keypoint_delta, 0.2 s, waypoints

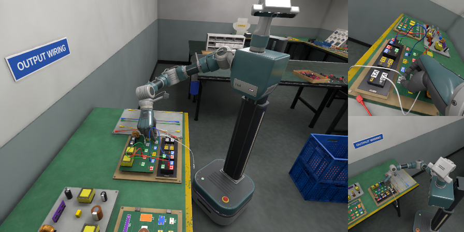R -65 570 688, 29 95 -9, -16 -5 -99, 0, tips 15 36 124, 16 56 125, 6 45 63, -10 43 56, -22 42 51. Base. Camera 1425, 3 54 84, 100 -5 0

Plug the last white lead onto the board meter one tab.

R503498500488504501488504501t501514495i503487495m500500500r500499500l500500500 B500500500
